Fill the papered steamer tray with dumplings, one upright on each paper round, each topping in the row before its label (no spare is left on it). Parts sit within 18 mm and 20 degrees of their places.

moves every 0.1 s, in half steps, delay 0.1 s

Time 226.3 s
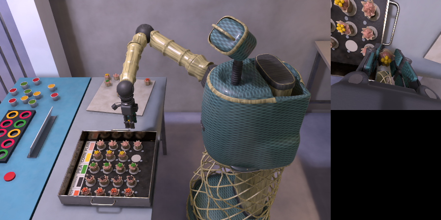C541 R437784549500600501513499599036e452710670

R519508391498488499500e437482400
R517516393498492499500e441490395
R515534399499494502500e446500399
R514552410499498502500e452510404
R509572438e462530433
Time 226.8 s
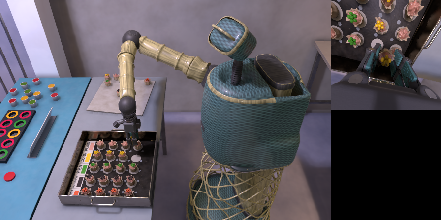C541 R441791525500600501507499600036e437708642

R504582467
R500574490
R500558497
R500538500
R500524500
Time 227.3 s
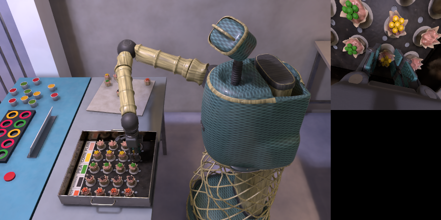C541 R441807521500600501507499600036e432716635

hold
hold
hold
R500506500500500500516
hold
hold
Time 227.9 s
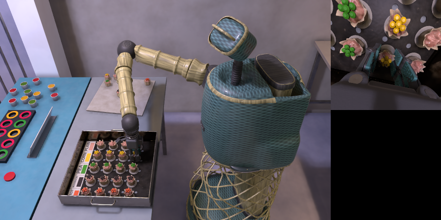C541 R441808521500600500507500600048e432717635

hold
R500490500
R500470500
R500446500
R503426500e513466513
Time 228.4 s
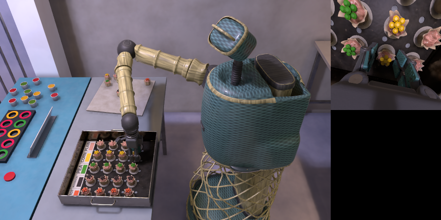C541 R441804521500600500507500600052e433713636

R503414500
R506408499
R520410498
R542418496
R553440494501500498538
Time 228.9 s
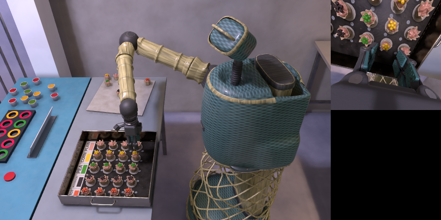C541 R444780521500600500507500600052e438701639

R552468496
R539488496e499492494
hold
R504502501
R500504500
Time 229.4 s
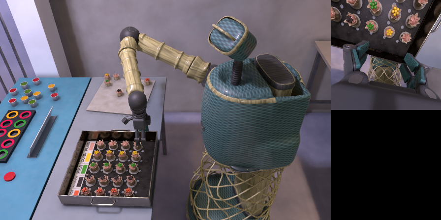C541 R454773520500600500507500600091e438697637

hold
hold
hold
hold
hold
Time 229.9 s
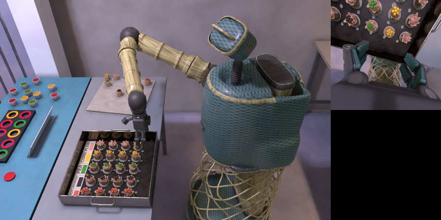C541 R454773520500600500507500600090e438698637

hold
hold
hold
hold
hold
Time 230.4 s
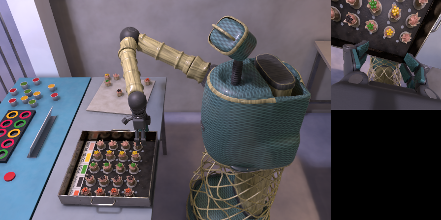C541 R454773520500600500507500600090e438698637

done
